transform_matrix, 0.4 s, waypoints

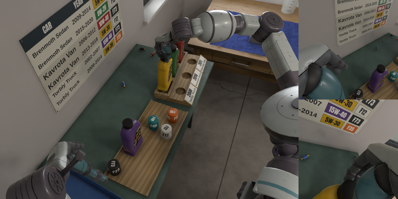R 820 -241 288, 0 -4 -100, 93 -38 2, 38, tips 22 28 153, 30 87 154, 6 87 155. L 619 476 467, -19 -48 -86, -97 24 9, 119, tips 21 14 152, 30 -130 154, 6 -130 154. Camera 250 640 1132, 41 -52 -75, -82 -58 -4
right matrix: 0.378 0.926 0.000 0.820 0.925 -0.378 -0.045 -0.241 -0.042 0.017 -0.999 0.288; gripper: 0.038; thumb: 0.022 0.028 0.153; index: 0.030 0.087 0.154; middle: 0.006 0.087 0.155
left matrix: -0.162 -0.968 -0.192 0.619 -0.846 0.236 -0.479 0.476 0.509 0.085 -0.857 0.467; gripper: 0.119; thumb: 0.021 0.014 0.152; index: 0.030 -0.130 0.154; middle: 0.006 -0.130 0.154

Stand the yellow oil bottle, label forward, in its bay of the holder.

right matrix: 0.383 0.924 -0.008 0.819 0.922 -0.383 -0.061 -0.241 -0.059 0.016 -0.998 0.275; gripper: 0.024; thumb: 0.025 0.060 0.143; index: 0.029 0.066 0.148; middle: 0.006 0.075 0.150
left matrix: -0.162 -0.968 -0.192 0.618 -0.845 0.236 -0.479 0.476 0.509 0.084 -0.857 0.467
